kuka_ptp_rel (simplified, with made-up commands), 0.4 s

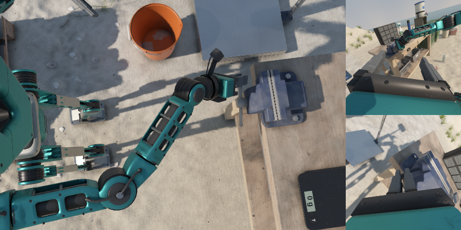R joints 73 2 -77 54 -150 49 -5, 710 34 962, 78 19 -59, 61 -42 67, 12. L joints -15 32 40 134 108 -65 116, 363 262 1104, 65 -76 -7, -71 -57 -41, 94. Torso joints 212. Camera 484 -145 1831, 2 11 -99, 99 -13 0

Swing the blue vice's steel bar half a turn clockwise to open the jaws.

R: PTP_REL {A1 -1.43, A2 3.11, A3 5.47, A4 5.10, A5 -1.44, A6 3.28, A7 13.11}
R: GRIP(0.0)
